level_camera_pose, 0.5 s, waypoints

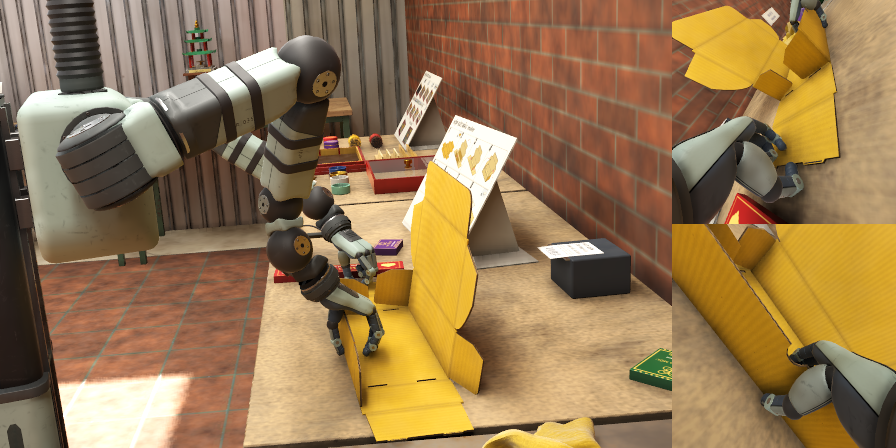R -7 522 1236, -2 100 0, 98 2 20, 30, tips 12 16 104, 16 62 105, 3 56 105, -10 52 102. L 11 536 1571, 14 98 -15, -65 20 73, 10, tips 13 -22 91, 15 -54 91, 5 -36 63, -8 -34 55. Base. Camera 537, -2 25 97, 100 7 0
R498630559498600500598502520030t500500500i500500500m500500500r500500500 L503634643514598485435520573010t500500500i500500500m500500500r500500500 B500500500

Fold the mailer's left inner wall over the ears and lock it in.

R497633559493600499598507521027t500501500i502495500r500499500 L503631641514598484435521573000t504496499i499499500m500499500
